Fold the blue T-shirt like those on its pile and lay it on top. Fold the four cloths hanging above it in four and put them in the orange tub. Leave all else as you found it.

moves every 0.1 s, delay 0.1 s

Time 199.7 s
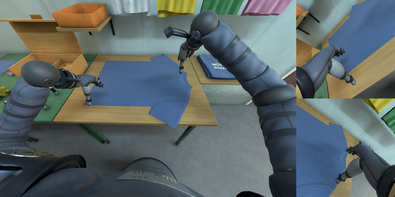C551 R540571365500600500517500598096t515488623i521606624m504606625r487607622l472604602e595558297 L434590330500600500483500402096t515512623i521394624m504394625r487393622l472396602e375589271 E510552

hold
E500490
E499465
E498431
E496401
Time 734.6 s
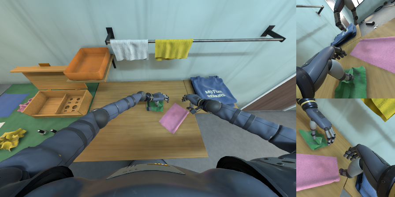C554 R567651346493598518467481593045t515517624i521577626m504577625r488577622l473579610e627582257 L527669360535593511411537473074t515498625i521409626m504408626r487409622l472407608e439602297 E497554

L486492505500494500500
L489494504500495500500
L492497503500496500500
hold
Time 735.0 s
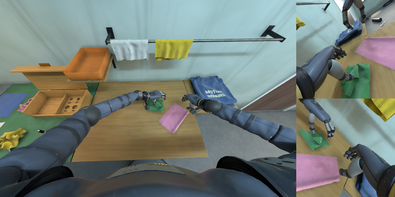C554 R567651346493598518467481593045t515517624i521577626m504577625r488577622l473579610e627582257 L521665362534593514414537465074t515498625i521409626m504408626r487409622l472407608e431600298 E497554

L499500500
hold
hold
L500499500
R500499500
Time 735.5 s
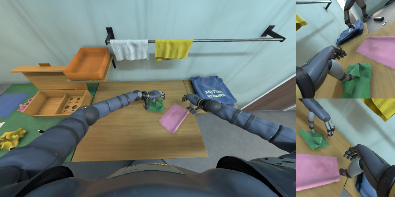C554 R567651346493598518467481593045t515517624i521577626m504577625r488577622l473579610e627582257 L520665363534593515415537463074t515498625i521409626m504408626r487409622l472407608e429599298 E497554

Re502502500 Le495501504
Re504504500 Le492502506
Re504505500 L499499501e491502507
Re504505500 Le491502508
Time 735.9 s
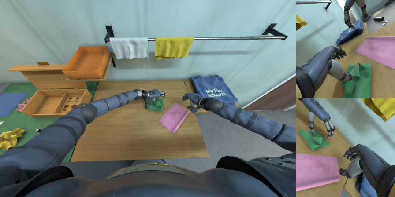C554 R567648346493598518467481593045t515517624i521577626m504577625r488577622l473579610e628580257 L520661363534593515415537463074t515498625i521409626m504408626r487409622l472407608e428596300 E497554

Re504507500 Le491502509
Re504508500 Le491502509
Re504508499 Le492502509
Re504509499 Le492501509
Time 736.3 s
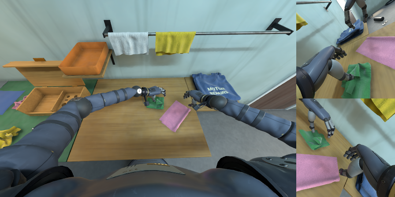C554 R567640346493598518467481593045t515517624i521577626m504577625r488577622l473579610e630575257 L520653363534593515415537463074t515498625i521409626m504408626r487409622l472407608e424590303 E497554

Re504509499 Le493501509
Re504509500 L500500499e494501508
Re503508499 Le495501507
Re502508499 L500500500e496501505
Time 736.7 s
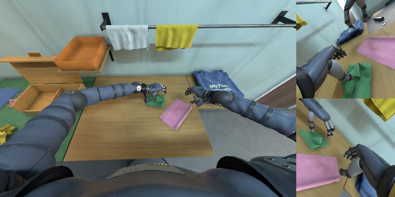C554 R567631346493598518467481593045t515517624i521577626m504577625r488577622l473579610e631570257 L520644363534593515415537463074t515498625i521409626m504408626r487409622l472407608e421581307 E497555

R500500500e502506499 Le497501504
Re501505500
hold
L500500500
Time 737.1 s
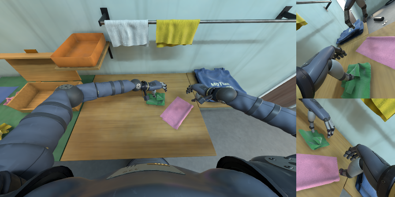C554 R567626346493598518467481593045t515517624i521577626m504577625r488577622l473579610e632568257 L520640363534593515415537463074t515498625i521409626m504408626r487409622l472407608e420577309 E497555

hold
hold
hold
R495502499502500500500t500502500i500499500r500499500l500499500 L500501500500496501500e503483507
R490503499504500501500t500506500i500497500m500498500r500496500l500496500 L500500498500494500500t500501500i500498500e505472511
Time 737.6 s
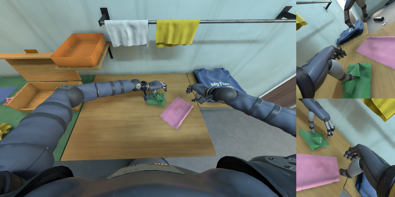C554 R567626346493598518467481593045t515517624i521577626m504577625r488577622l473579610e632568257 L520640363534593515415537463074t515498625i521409626m504408626r487409622l472407608e420577309 E497554

R487503499504500501500t500501500i500499500m500499500 L502499494499495499500t500496500i499501500m500501499
R487503499504500501500t500507499i500496499m500497499r500498500 L500500496499494499500t500499500i499500500
R487503498504500502500t500501500i500498500m500498500 L496501500500491500500t500494500i500502500m500501500
R485504498505500502500t500504500i500497500m500499500r500497500l500498500 L495500501501491500500t500501500i500498500l501500500
